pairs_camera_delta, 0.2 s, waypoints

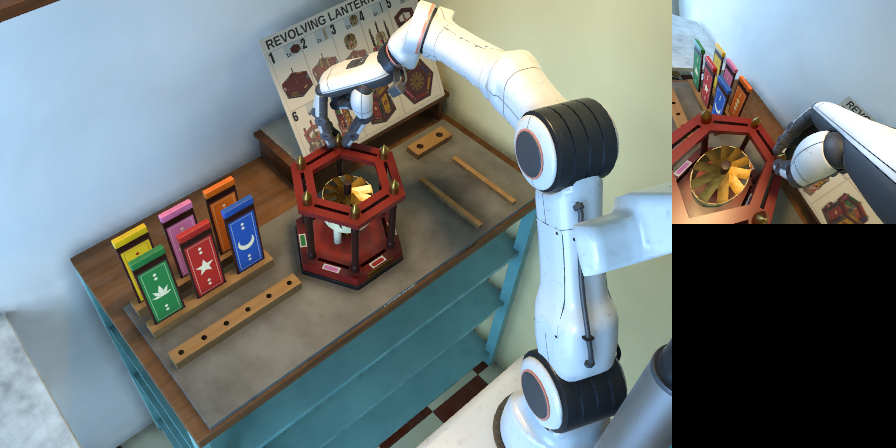R 9 -172 1337, -7 71 70, -93 -29 21, 6, tips 21 54 176, 34 80 178, 8 81 178, -14 58 83, -29 54 77. Base. Camera 1129, -2 -66 -75

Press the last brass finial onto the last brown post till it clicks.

position x=+0 y=+2 z=+2 rotation rx=+0.0 ry=+0.0 rz=+0.0 grip=-6 thumb thumb_x=+0 thumb_y=-1 thumb_z=+0 index index_x=+0 index_y=+1 index_z=+0 middle middle_x=+0 middle_y=+1 middle_z=+0 ring ring_x=+0 ring_y=+0 ring_z=-1 little little_x=+0 little_y=+0 little_z=+1 | base forward=+0 left=+0 turn_left=+0.0
